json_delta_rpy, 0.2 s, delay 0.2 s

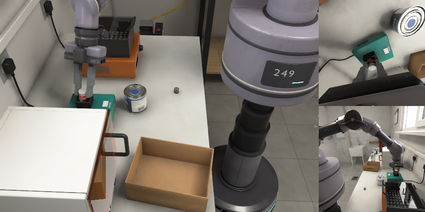R 216 -613 108, 41 -11 -91, 24 97 -1, 27. Camera 914 -352 725, -72 -3 -69, -5 100 0

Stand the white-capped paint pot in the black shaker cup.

{"arm": {"grip": 0.47}}
